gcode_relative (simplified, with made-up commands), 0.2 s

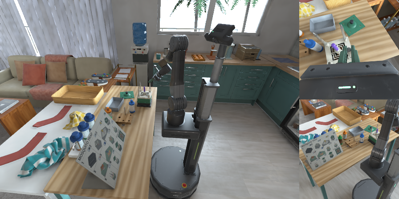R 304 -371 239, 71 -19 -68, -26 -97 0, 11. Base. Camera 203 939 876, 7 -84 -55, -100 -8 0

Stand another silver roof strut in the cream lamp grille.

G91 G1 X1.8 Y0.1 Z-7.4 A0.0 B0.7 C0.0 S7.8
